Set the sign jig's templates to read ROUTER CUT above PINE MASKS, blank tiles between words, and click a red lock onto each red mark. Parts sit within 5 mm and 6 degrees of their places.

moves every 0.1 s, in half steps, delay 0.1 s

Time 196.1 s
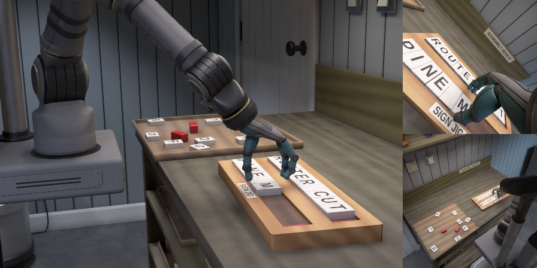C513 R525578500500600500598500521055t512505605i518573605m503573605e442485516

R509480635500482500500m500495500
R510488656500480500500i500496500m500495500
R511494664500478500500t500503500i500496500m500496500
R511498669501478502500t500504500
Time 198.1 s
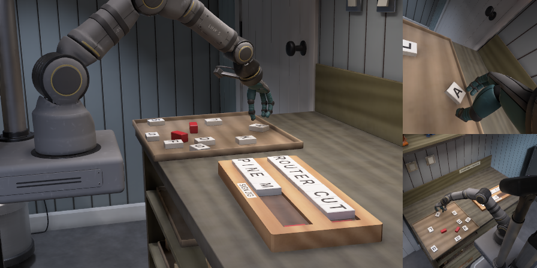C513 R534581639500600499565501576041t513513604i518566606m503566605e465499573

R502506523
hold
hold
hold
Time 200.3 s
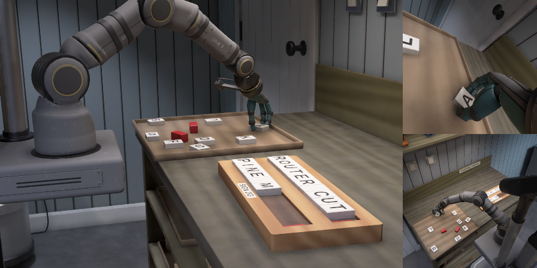C513 R535589642500600500564500577035t513516604i518563606m504563605e468504575

Rt500504500i500494500m500495500
Rt500499500i500499500m500495500
Rt500505499i500497499m500500499
Rt501511498i500494498m500499499
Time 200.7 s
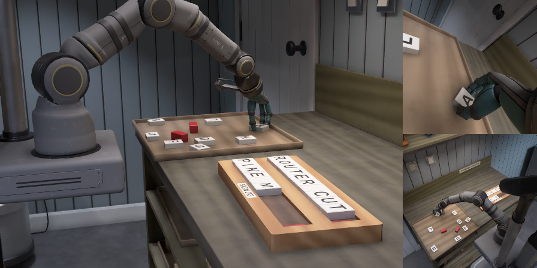C513 R535589642500600500564500577031t513516605i518560606m504559605e468504575

R500498500t501516497i500491498m500498499
R500488500t501514497
R499474498t501514497i500490498m500496499
R500458496m500495499
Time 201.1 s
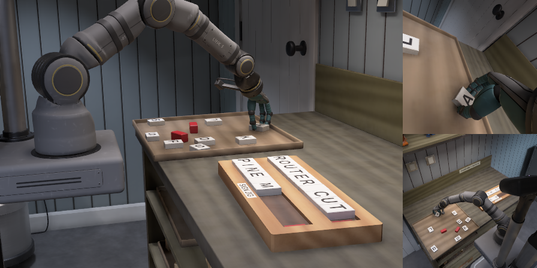C513 R535587642500600500564500577029t513518604i518560605m503561605e467503575

R500450491500502500500
R501448473500510500500
R500452447500522500500
R500462410500536500500
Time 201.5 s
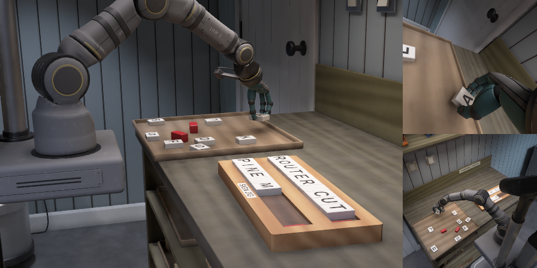C513 R535579638500600500568500573029t513518604i518559605m503560605e464497573

R501476377500548500500
R501488354500558500500
R501494343500564500500
R499496340498566501500
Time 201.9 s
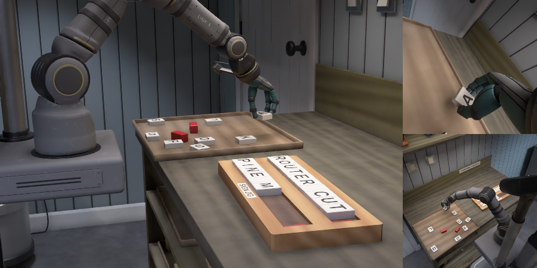C513 R535576615501600500588499547029t513518604i518559605m503560605e454487569

R498498338498566501500
R498498338498566501500
R498500336500566500500
R498500336500564500500
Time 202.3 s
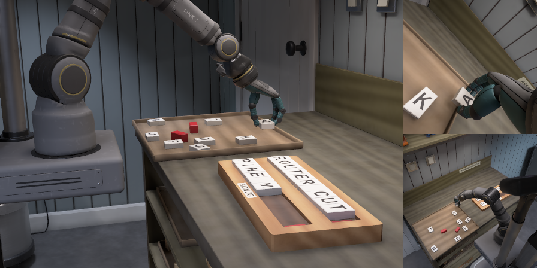C513 R534575587500600500600500509029t513518604i518559605m503560605e446483568

R498500336498564501500
R497498339498566501500
R495498340498566501500
R494498338498566501500
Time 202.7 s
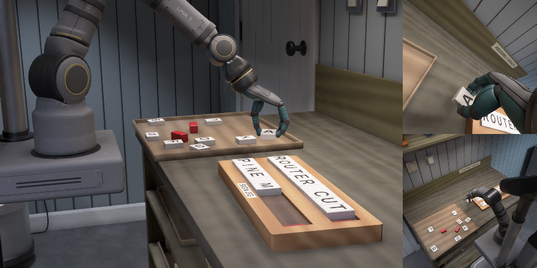C513 R533575558500600501595500470029t513518604i518559605m503560605e444482569

R494500338498566501500
R492500339497566499500
R490500339497564499500e544528510
R490500339498564501500
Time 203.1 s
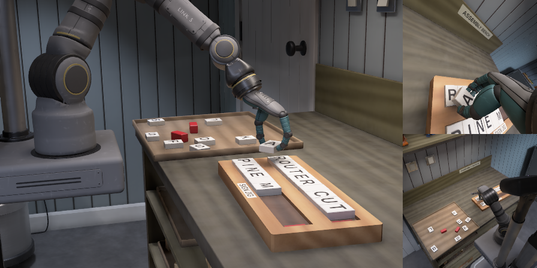C513 R532575530500600501576500435029t513518604i518559605m503560605e450485570

R488502338498564501500
R488506338498564501500
R487510341498564501500
R487516352500560500500
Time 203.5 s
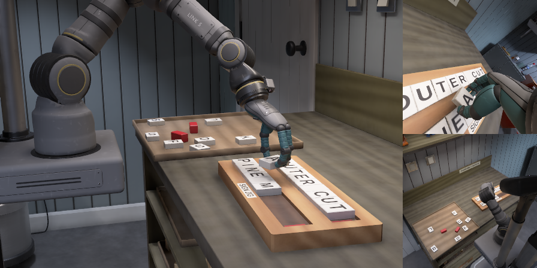C513 R529576501500600500545500411029t513518604i518559605m503560605e462492567

R488518369499554498500
R491516403499540498500t502514497i499490498
R495510436498526501500
R497506469
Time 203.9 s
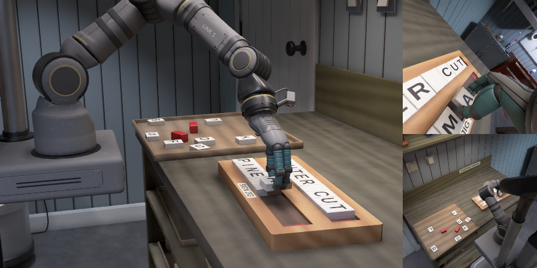C513 R528579482500600501519501402029t513518604i518559606m503560605e472500561

R499502487
hold
R499500498499500498500
hold
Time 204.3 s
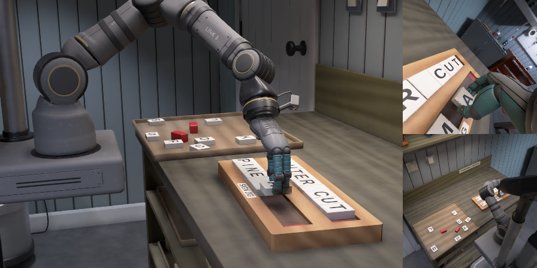C513 R527580481500600500518500402029t513518604i518559606m503560605e472501560

hold
R501506502
R501514502
R501518502
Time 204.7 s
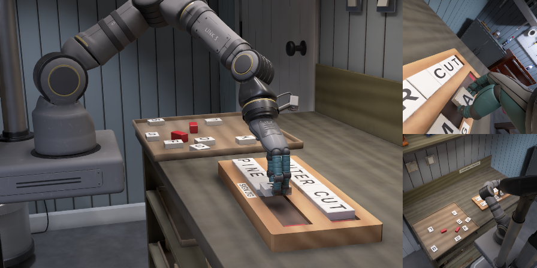C513 R527581481500600500518500402029t513518604i518559606m503560605e473502560

R500516500
R500514500
R500514500t501510498i499492498m500497499
R502512499t500503500i500497500m500499500
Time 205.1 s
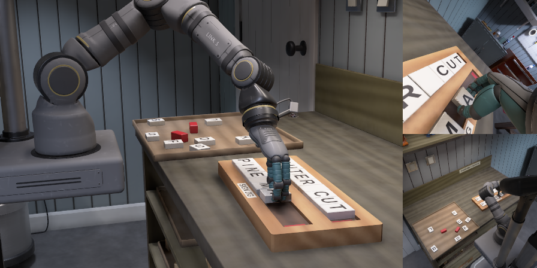C513 R527584481500600500518500402029t513518604i517559606m503560605e474503560

Rt500499500i500501500m500501500
Rt500499500i500501500m500502500
Rt500499500i500502500m500502500
Rt500498500i500502500m500503500
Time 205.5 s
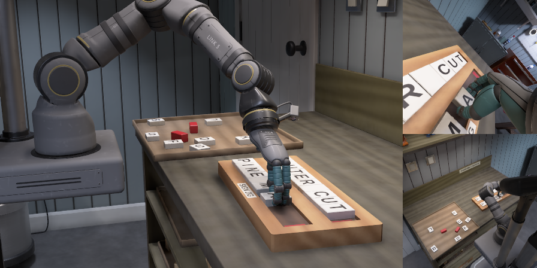C513 R527585481500600500518500402033t513516605i517561606m503562605e474503560

Rt500496500i500504500m500504500
Rt500497500i500505500m500503500
Rt500499500i500503500
hold
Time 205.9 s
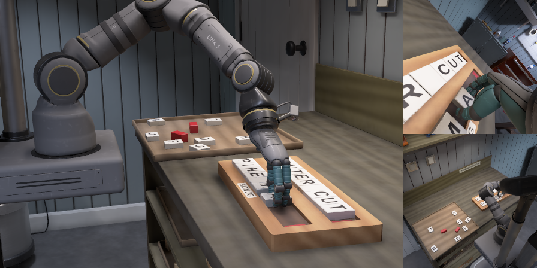C513 R527585481500600500518500402040t513513605i518566606m503565605e474503560

R501500502
R499500503
hold
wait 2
R500492500
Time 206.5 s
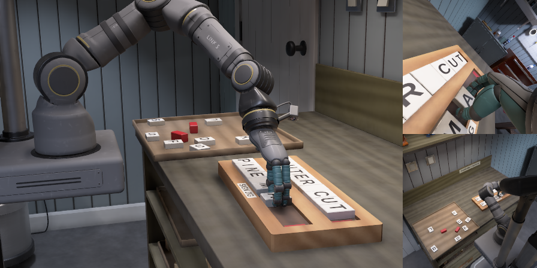C513 R527585481500600500518500402040t513513605i518566606m503565605e474503560

R501484502
R500474509
R498468521
R496464548
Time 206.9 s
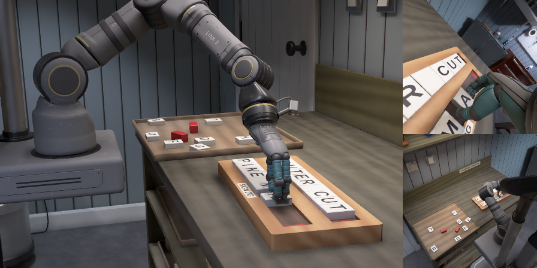C513 R527581483501600500518500402040t513513605i518566606m503565605e472501561

R491466581t500498500i500502500m500502500
R487474616t500492500i500507500m500508500
R481484641501500502500t500493500
R478492653
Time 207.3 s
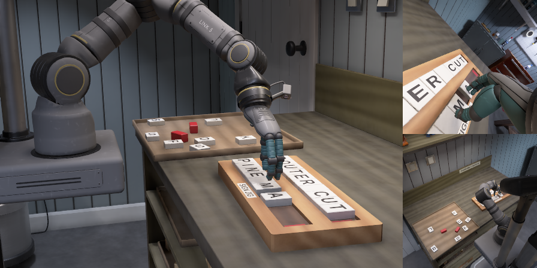C513 R525576501501600500518500402051t513508605i518571606m503571605e464498574

R472498656
R468500656
R462500654501498502500
R457500652e406512569
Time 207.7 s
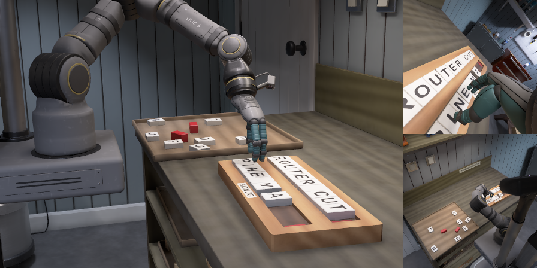C513 R520576528501600500518500402054t513506605i518573606m503573605e449498589

R450502650e404514559
R444502647
R439500645
R431500642
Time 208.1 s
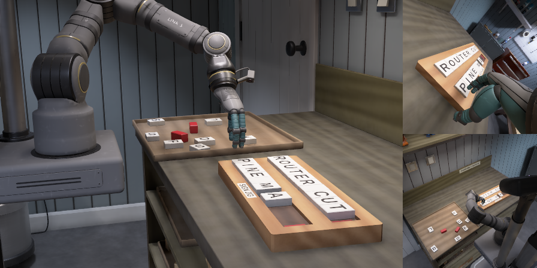C513 R510576555500600500519500402054t513506605i518573606m503573605e432500598

R425502640
R420508638501498502500
R419512636
R420516627
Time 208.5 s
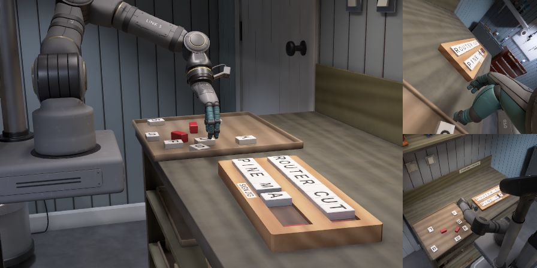C513 R497577579500600500520500402054t513506605i518573606m503573605e415502601

R425518611
R443516583
R463512554
R484508527
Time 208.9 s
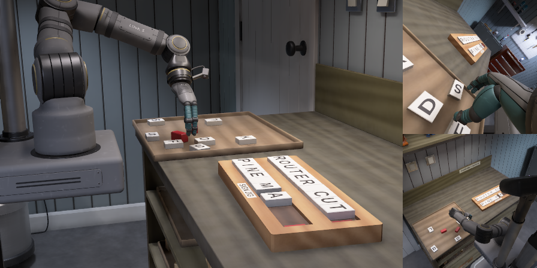C513 R485579596500600500520500402054t513506605i518573606m503573605e407505601

hold
R501500502
hold
hold
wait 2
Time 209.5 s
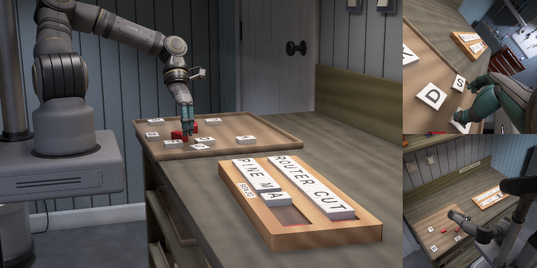C513 R485580597500600500520500402054t513506605i518573606m503573605e406505601

R503500497
hold
R503500497
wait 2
B498504500
B492513500
B485526500
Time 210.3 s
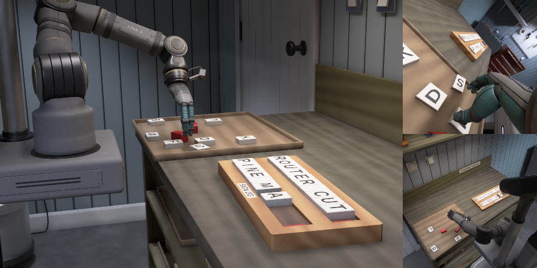C513 R484580598499600500520500402054t513506605i518573606m503573605e405505603

B478538500
B474546500
B473547500
B475543500
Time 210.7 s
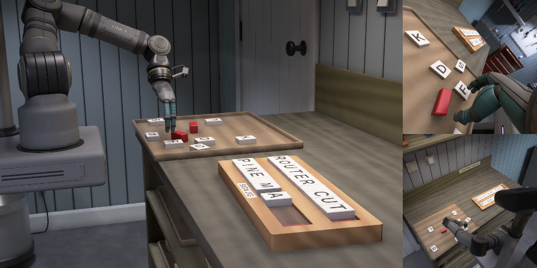C513 R469580614500600500520500402054t513506605i518573606m503573605e391505619

B480534499
B487522499
R505500496500500500500 B495509500
hold
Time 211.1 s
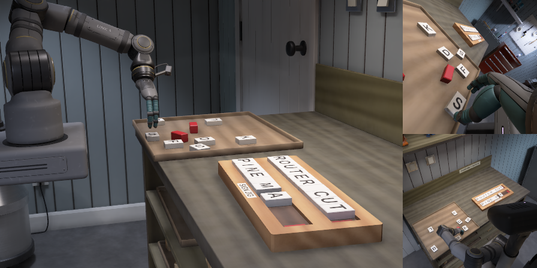C513 R460580623500600500520500402054t513506605i518573606m503573605e382505627

hold
hold
hold
hold
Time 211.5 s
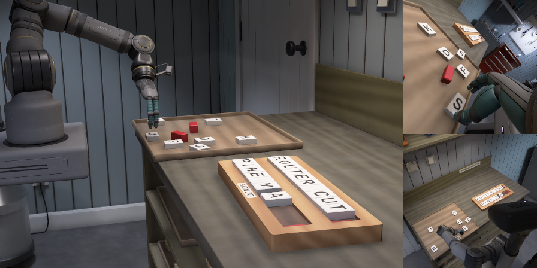C513 R461580623500600500520500402054t513506605i518573606m503573605e383505627

hold
R501514497
R500528496500498500500
R500538496
R500538496
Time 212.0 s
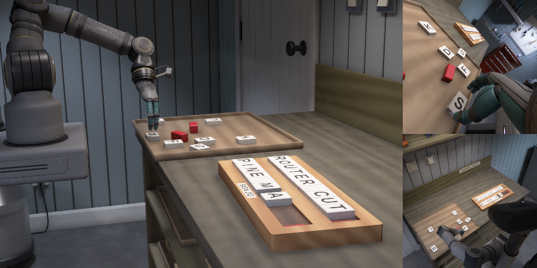C513 R461583623500600499520499402054t513506605i518573606m503573605e383507628

R501530497
R501520497t500503500m500497500
R500512500t500505500i500498500m500495500
Rm500495500
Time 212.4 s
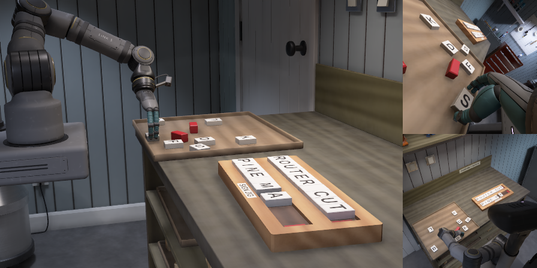C513 R461588622500600500521500402052t513507605i518573606m503572605e384508629

Rt500504500m500495500
R501500497t500504500i500498500m500495500
Rt500499500i500497500m500499500
Rm500501500
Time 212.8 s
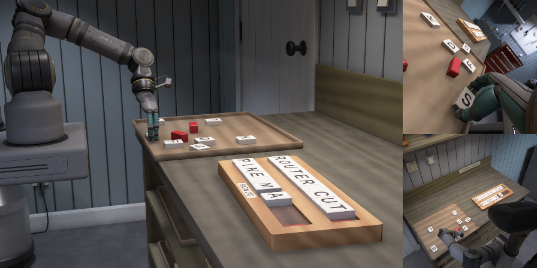C513 R460589622500600500521500402046t513510605i518569606m503567606e384509629

R502500499i500496500
Ri500495500
hold
Rt500504499i500498499m500498499
Rt500510499i500496499m500496499
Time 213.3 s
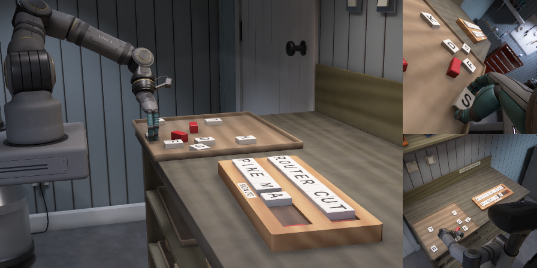C513 R461589623500600500521500402046t513508605i518566606m503568606e384509629

Rt501515498i500493498m500495499
Ri500491499
Rt501514498i500490498m500495499
Ri500490499
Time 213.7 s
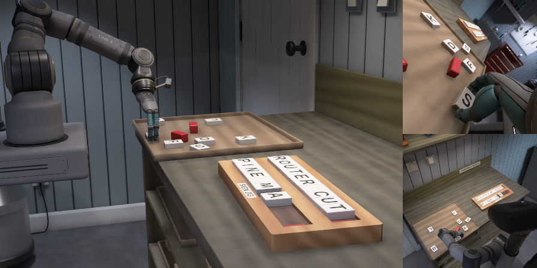C513 R461589623500600500521500402042t513511604i518566605m503567605e384509630

R501496497
R501488497
R501476497
R504464498
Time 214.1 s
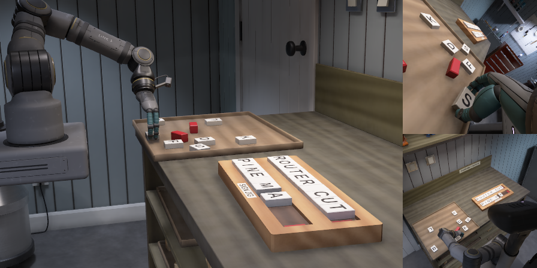C513 R461587622500600500520500402042t513511604i518566605m503566605e383508629

R508454494500498500500
R527450483500490500500
R552452465500480500500
R590464441500466500500
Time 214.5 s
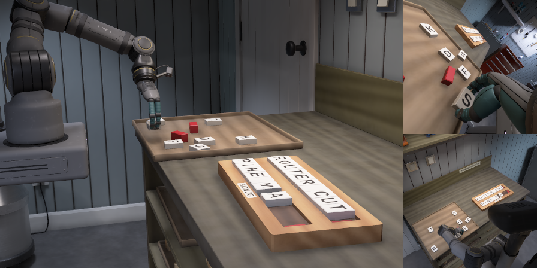C513 R465579620500600500526500403042t513511604i518566605m503566605e384504627

R619476419500456500500
R633488402500448500500
R635494392500442500500
R627498383499440498500
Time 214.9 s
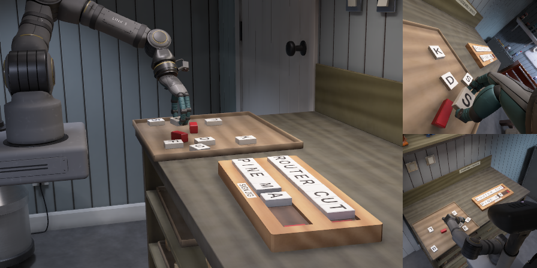C513 R486576605499600500553501415042t513511604i518566605m503566605e398498624

R615500377499440498500
R597500370501440497500
R577500366502440499500
R555500369501444497500
